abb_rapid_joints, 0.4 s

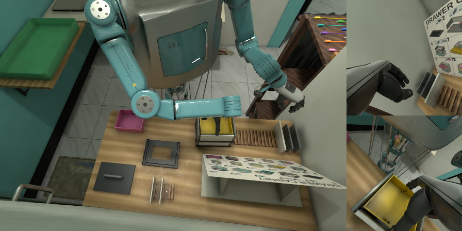R joints 59 1 -79 73 78 -87 -86, 357 44 138, 22 -11 -97, -87 42 -24, 96, tips 15 -21 118, 21 114 120, 4 115 120. L joints 11 21 -18 121 -21 -94 51, 458 310 214, 17 19 -97, -77 -58 -25, 16, tips 15 -31 124, 21 -62 125, 4 -62 125. Torso joints 419. Base. Camera 635 -239 878, -46 14 -88, 40 91 -6
T_ROB_R: MoveAbsJ [59.1,0.8,-79.1,73.1,77.5,-87.1,-85.7], vmax, fine, tool0;
T_ROB_R: g_MoveTo 96.0;
T_ROB_R: Set_thumb [15.4,-20.8,117.6];
T_ROB_R: Set_index [20.9,114.3,120.5];
T_ROB_R: Set_middle [3.7,115.4,119.8];
T_ROB_L: MoveAbsJ [11.4,20.5,-17.8,120.7,-21.5,-94.2,50.7], vmax, fine, tool0;
T_ROB_L: g_MoveTo 16.3;
T_ROB_L: Set_thumb [15.3,-31.0,124.4];
T_ROB_L: Set_index [21.1,-62.2,125.4];
T_ROB_L: Set_middle [4.2,-62.4,125.4];
Set_torso [419.4];
Set_base [0.0,0.0,0.0];

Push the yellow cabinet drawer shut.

T_ROB_R: MoveAbsJ [59.4,0.9,-78.8,71.8,77.8,-87.3,-87.0], vmax, fine, tool0;
T_ROB_R: Set_thumb [15.8,-21.6,117.8];
T_ROB_R: Set_index [21.8,118.5,116.4];
T_ROB_R: Set_middle [3.8,115.5,119.7];
T_ROB_L: g_MoveTo 16.4;
T_ROB_L: Set_thumb [15.4,-30.8,124.4];
T_ROB_L: Set_index [21.0,-62.2,124.7];
T_ROB_L: Set_middle [4.3,-62.6,125.5];
